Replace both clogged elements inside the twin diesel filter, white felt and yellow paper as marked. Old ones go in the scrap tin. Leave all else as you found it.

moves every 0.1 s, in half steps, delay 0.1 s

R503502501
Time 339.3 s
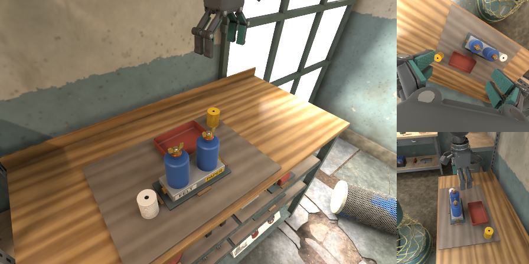C541 R514548385500600500432500427112e562481277

R502518496500518500500
R503538486501544502500e462514464
R505538485501544502500e487504475
R510518494e513494495
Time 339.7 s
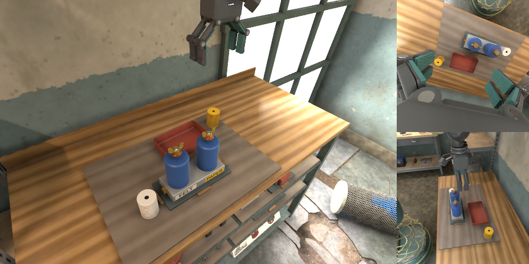C541 R512554383500600500419500442112e561481275

R515506502498506501500e522492506
R510502506e521494508
Re520494509
Re520494509
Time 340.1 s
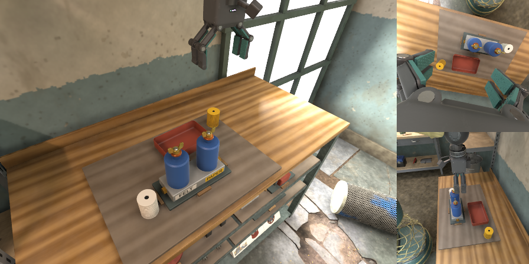C541 R514555382500600500416500446112e571478279

R497508495500510500460e502498496
R492536482500546500460e465508469
R486562469500578500460e425518440
R480572463500590500460
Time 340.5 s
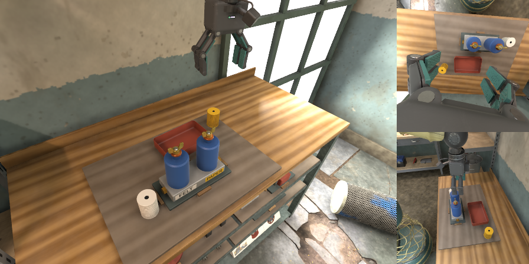C541 R514560380500600500406499467085e575477282

R475572461502592499482e409530426
R478572462501592497500e453518451
R491566468500592500500e496502477
R504560475499590503500e513496490
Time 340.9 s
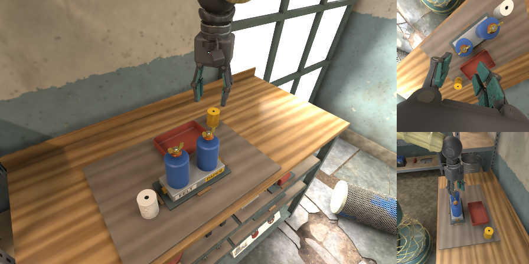C541 R508575372501600501406501535056e559482271

R517550478498582504500e508496490
R525540483499568505500e499500491
R510532489499540503500e493502492
R494522494e488504495
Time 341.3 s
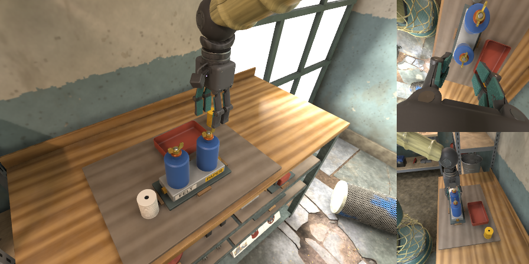C541 R510586367499600500439500579056e565480273

R489512497e491502496
Re498500497
hold
R492504498
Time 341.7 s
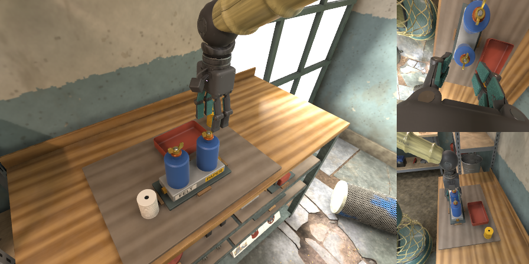C541 R509588367500600500440500580056e566479277

hold
hold
hold
hold
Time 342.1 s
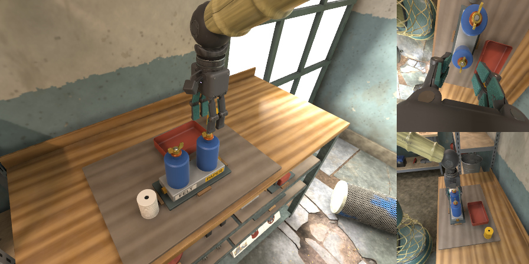C541 R507588366501600500440500580056e567479277

hold
hold
hold
hold
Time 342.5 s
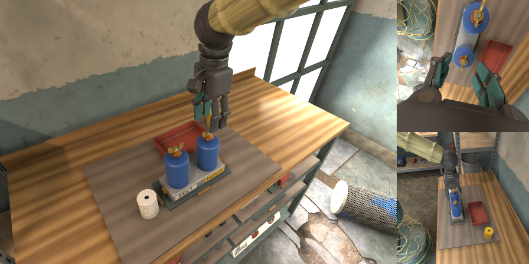C541 R509588367500600500440500580056e570478278

hold
hold
hold
hold
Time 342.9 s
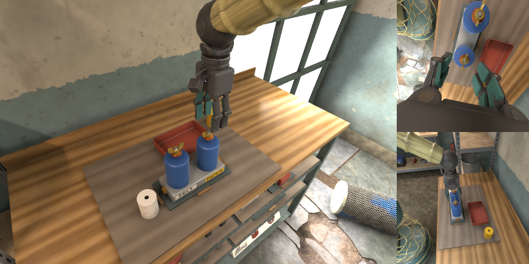C541 R509588367500600500440500580056e568479277

R497504499
R499504498
hold
hold
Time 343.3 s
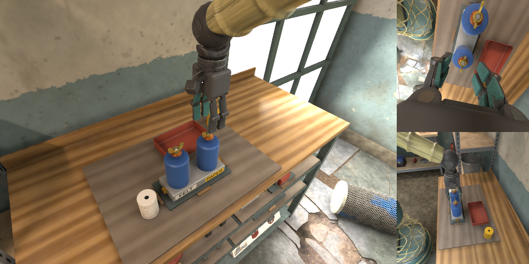C541 R507588366500600500440500580056e568479277

hold
hold
hold
hold
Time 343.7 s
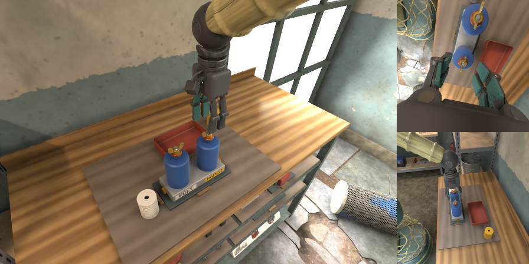C541 R508588366500600500440500580056e569478278

hold
hold
hold
hold
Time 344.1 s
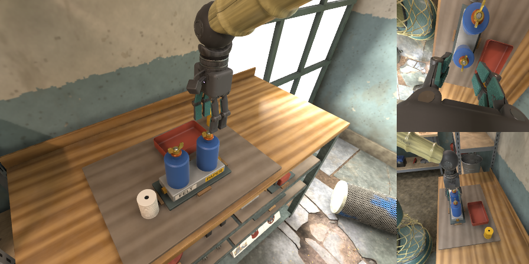C541 R508588366500600500440500580056e569479278

R504500502
R508500502
hold
hold
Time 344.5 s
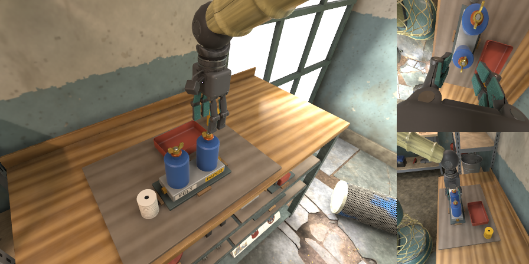C541 R508588366500600500440500580056e569478278

hold
hold
hold
hold
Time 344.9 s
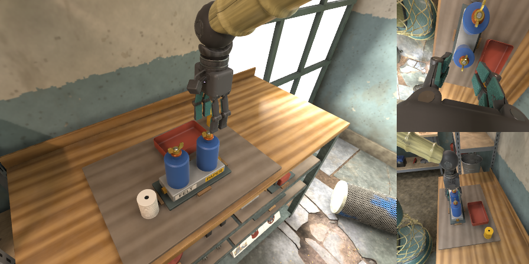C541 R508588366500600500440500580056e570478278

hold
hold
hold
R504500502
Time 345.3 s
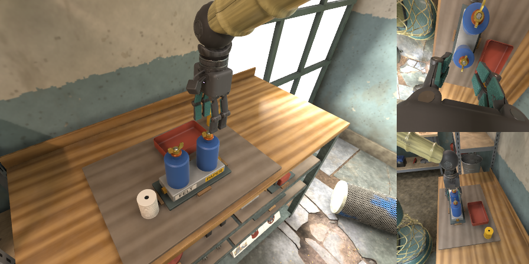C541 R508588366500600500440500580056e570478278

hold
R504500502
R507500503
hold
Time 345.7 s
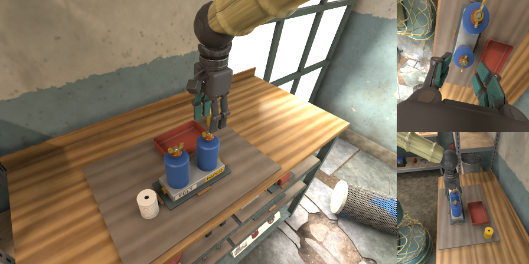C541 R508588367500600500440500580056e570478278

hold
hold
R503500501
R500500500 B500500498
R496500498 B500500495
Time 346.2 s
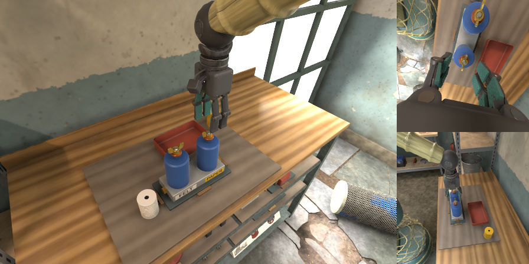C541 R509588367500600500440500580056e570478278

R493502497500498500500 B500500491
R492502498 B500500488
R488502495500498500500 B500500485
R480502493500496500500 B500500483
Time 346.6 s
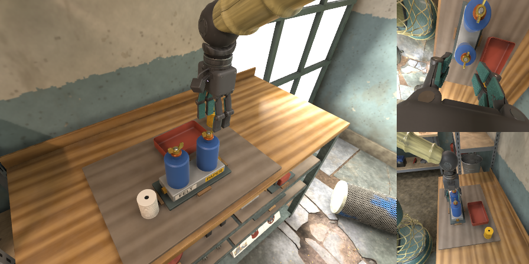C541 R511588367500600500442500581056e570479278

R473504493500494500500 B500500481
R466506494500494500500 B500500479
R463506492498494501500 B500500477
R460502487498492501500 B500500477
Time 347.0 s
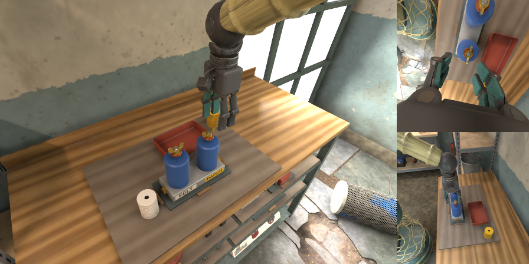C541 R515588369500600500443500582056e570480280

R459502485500492500500 B500500478
R457506486500492500500 B500500480
R457508486500492500500 B501500481
R460504487500492500500 B501500483
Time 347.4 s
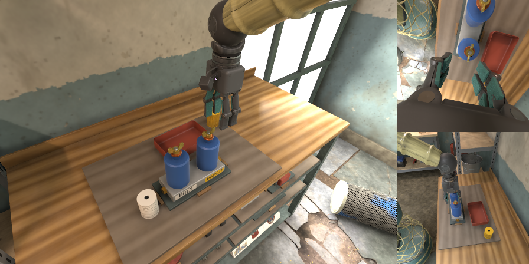C541 R515588369500600500444500583056e571481279

R464504486498494501500 B500500486
R470504488498494501500 B500500489
R476502491 B500500493
R483502494501496502500 B500500496
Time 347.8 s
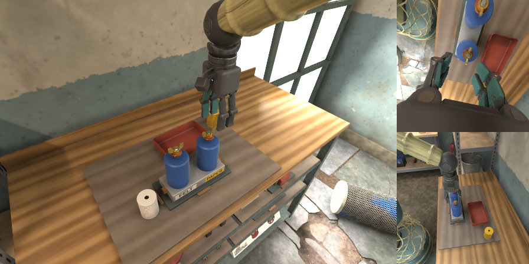C541 R513588368501600500443500582056e571482279

R488502495499496503500
R496500498498496501500
R497502502
R494502501
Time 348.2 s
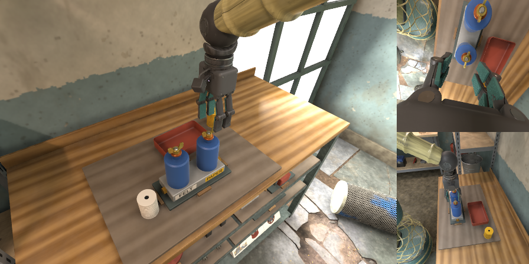C541 R511588367500600500441500581056e571482278

hold
R498502504
hold
hold
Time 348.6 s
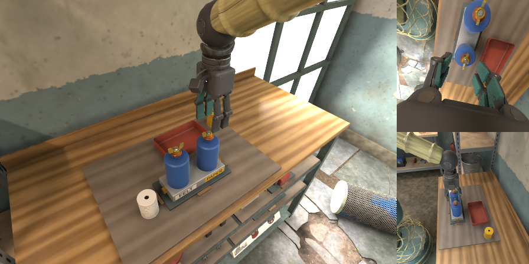C541 R510588367500600500441500581056e571482278

hold
R503504501
R497504499 B500500499
R495502499500498500500 B500500495
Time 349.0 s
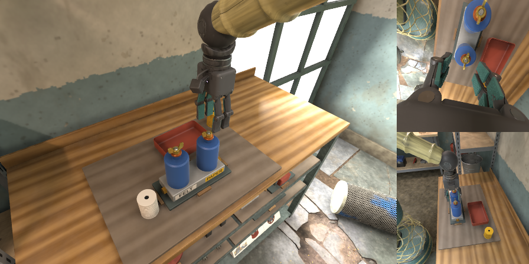C541 R510588367500600500441500581056e571482278

R492502498 B500500491
R492502498500498500500 B500500487
R489502497500498500500 B500500486
R485502495500496500500 B500500486
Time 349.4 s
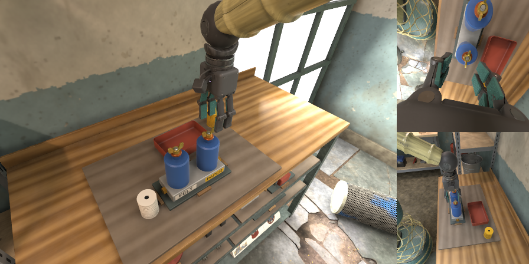C541 R512588368500600500442500582056e572482278

R483502494 B500500488
R481502495498496501500 B500500492
R481502495498496501500
R484502496500496500500
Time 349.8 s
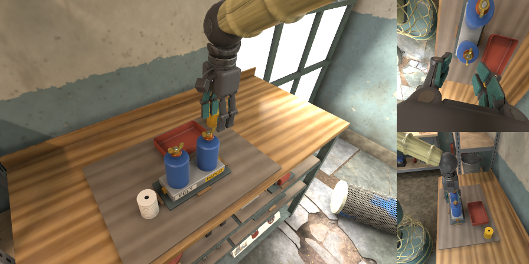C541 R513588368500600499443501582056e573483278

R487502494
R492500498
hold
R502502503
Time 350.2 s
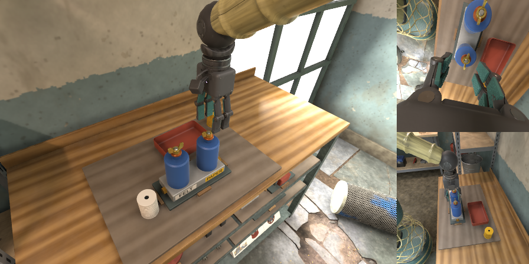C541 R510588366501600500441501581056e571483277

hold
hold
hold
hold
R503504501e473508470
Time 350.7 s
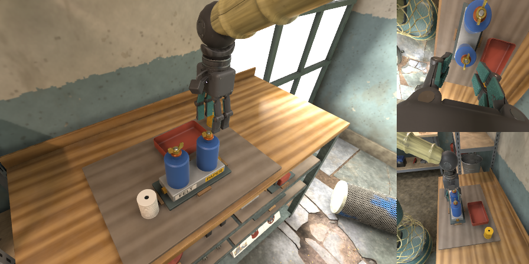C541 R510588366501600500441501581056e571483277

Re488502484
Re501500495
R502502503e505500501
Re504500502
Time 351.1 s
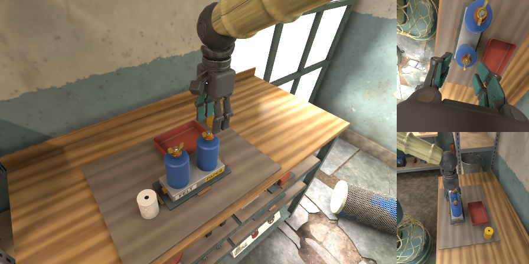C541 R510589366501600500441501581056e576482281

hold
hold
hold
B500500498
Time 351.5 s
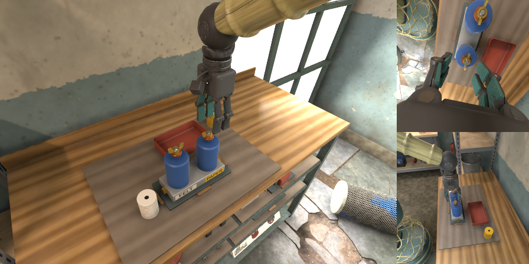C541 R510588366500600500441500581056e582480285

B500500486
B500500468
R508502505e466506474 B500500453
R508502505 B500500446
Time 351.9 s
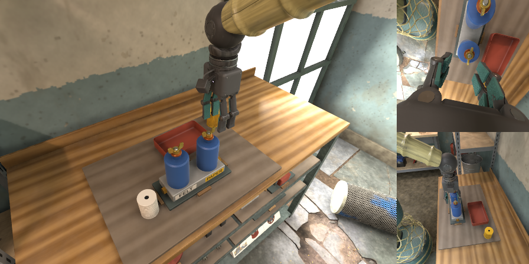C541 R517589369501600500445501584056e585481285

B500500449
B500500460
B500500478
R494500501
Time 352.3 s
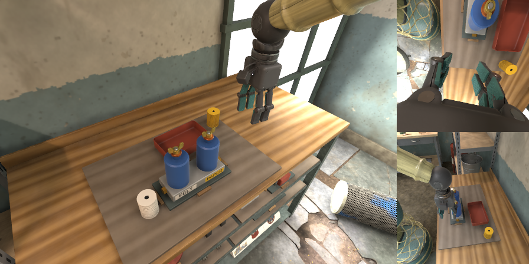C541 R541589378500600500458500591056e596480285

hold
hold
hold
hold
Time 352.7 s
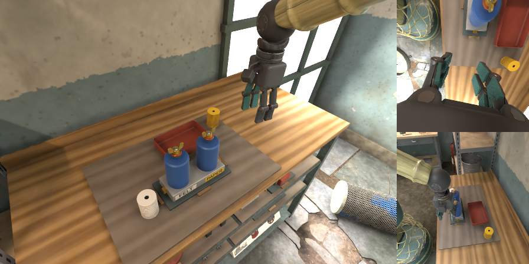C541 R541588378501600500459500591056e595480284

hold
hold
hold
hold
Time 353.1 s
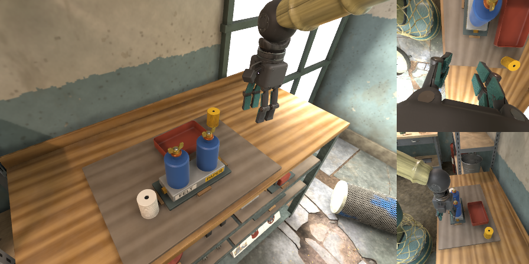C541 R542588378500600500459500591056e595480284

R498506501
R492506498500498500500e480504491
R481506495500496500500e489504502
R462506490499492503500e481506504
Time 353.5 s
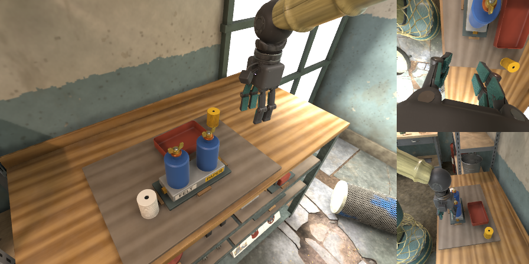C541 R540589377501600500458500591056e596480284

R438504481499488503500e475510508
R409500472500484500500e454514504
R394498470500482500500e453518514
R400496473500482500500e453518514
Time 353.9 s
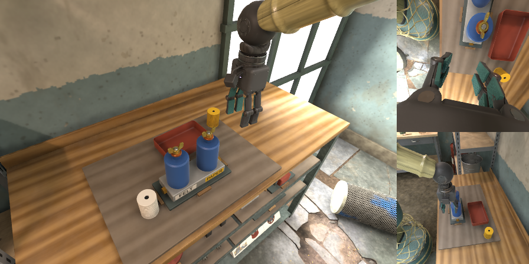C541 R528589373500600500451500587056e598481289

R425492479498486501500e458518516
R454492485498490501500e469516518
R476492491499494503500e468514509
R490504499
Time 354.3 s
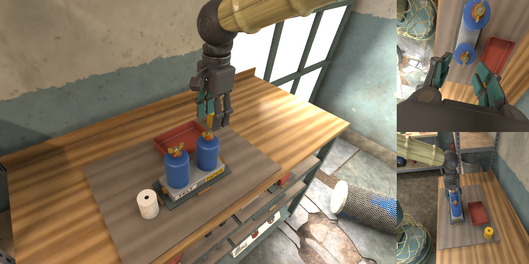C541 R509587367501600500441501581056e597484295

R497512502
R499512503
R504508502
hold
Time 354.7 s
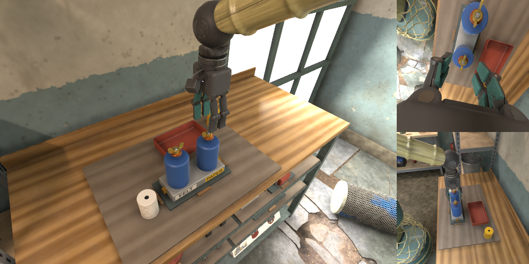C541 R508588367500600500441500580056e596484296

R504502502
hold
hold
hold
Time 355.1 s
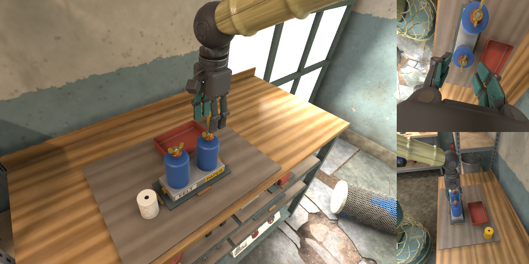C541 R508588367500600500441500581056e597484296

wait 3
R502504503
R503504505
hold
hold
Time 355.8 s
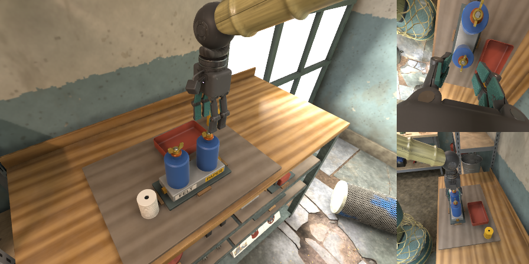C541 R508589367500600500441500581056e596484296

hold
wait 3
R504520502500498500500
R505540504
R505550504
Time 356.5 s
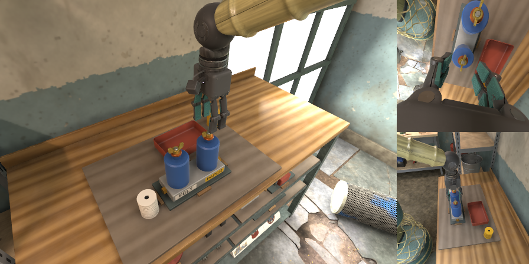C541 R508590367500600500440500580056e596484297

R504546502
R503532501
R501516502501500502460
R501506502501500502460
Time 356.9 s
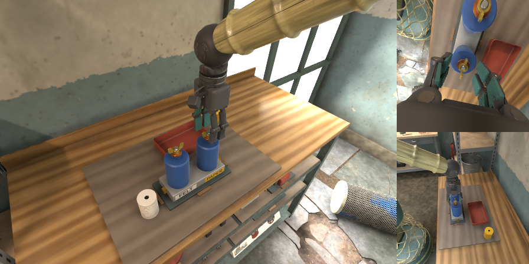C541 R508599367500600500440500580056e593486299

R503502501500500500460
R504502502500500500466
hold
hold
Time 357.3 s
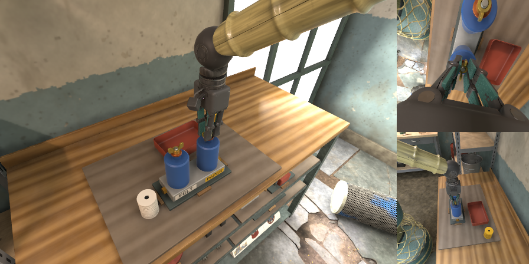C541 R508599367500600500440500580015e593486299

R504502502500496500500
R504502502500478500500
R503502501500456500500e490512522
R503504501500428500500
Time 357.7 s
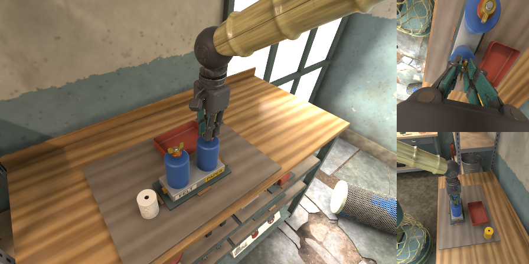C541 R508599367500600500431500573015e595486300

R503504501498406501500
R503504501498396501500
R503504501498394501500e518532569
R503504501498394501500
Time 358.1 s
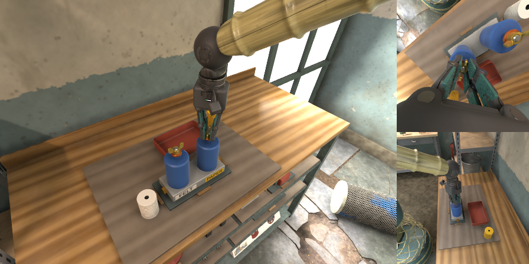C541 R508599367500600501401500512015e606489313

R504506500498394501500
R504506500498394501500e505544567
R504506500497394499500
R504506500496394500500
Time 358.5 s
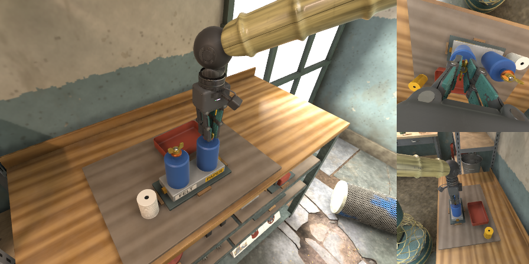C541 R508599368500600501422501437015e617496328

R504506500497394502500e492552561
R504508500498394501500
R504508500498394501500e481552553
R504508500498394501500e478552553
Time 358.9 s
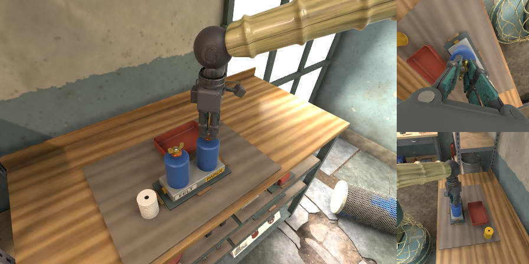C541 R508599368500600501490501401015e626507341

R504508500496396500500e472550547
R504508500496412500500e465540535
R503508498498438501540e459528522
R503508498498486501540
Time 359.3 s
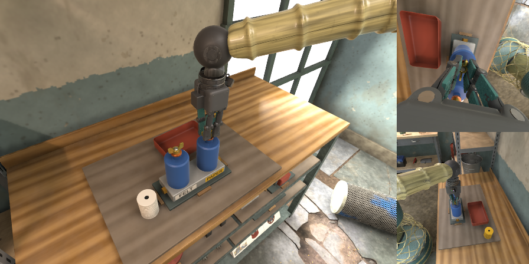C541 R508599368500600500555500417015e631517352

R504508500497536499540
R501502502499578498529e433456461
R500500500501604497500
R501502502502616499500e424440438
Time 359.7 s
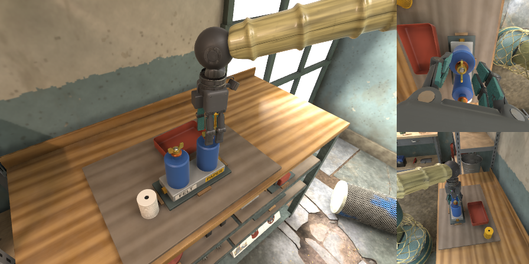C541 R508599367500600500523500403056e630515350

R500502504500618500500
R501502506500618500500
R503502505499618498500e413446424
R504500502501618497500
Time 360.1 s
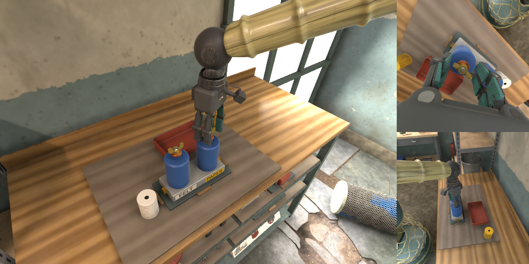C541 R508599367500600500440500420056e623503337

R504500502502618499500e406456416
R503500501500618500500
R504500502500618500500
R502500503502618499500e392472408
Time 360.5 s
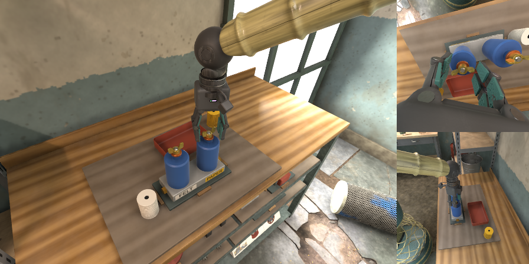C541 R508599367500600499400500497056e612493321

R501500502502614499500
R502502503500598500500
R502502503500570500460
R504502502500516500460
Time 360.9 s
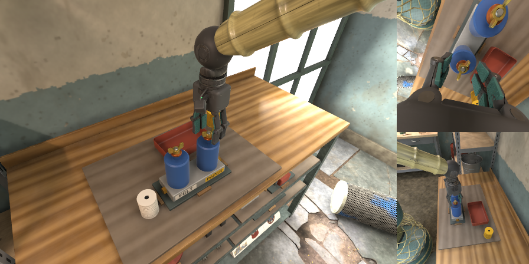C541 R508599367500600500427500569056e599487305

R504502502500464500460
R504502502498420501472e510518548
R504504502500394500500
R504504502500382500500e525534574
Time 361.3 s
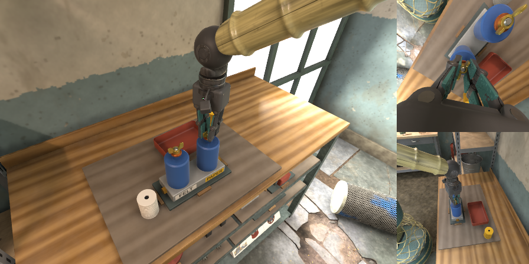C541 R508599367500600500408500540016e601488308

R504504502498380501493
R504504502498380501500
R503506501498380501500e511546573
R503506501498380501500
